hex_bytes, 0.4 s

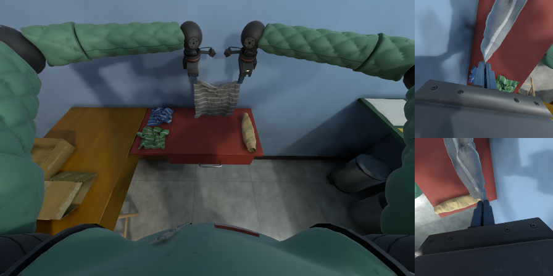R 167 372 658, 0 97 26, 1 -26 97, 2. L -62 374 662, 0 97 25, -1 25 -97, 2. Base. Head 0 52. Camera 1434, 0 79 61, 100 0 0

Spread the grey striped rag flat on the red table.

7DC8077F7800800800FFF77D80A7F6800800800FFF800800800800800
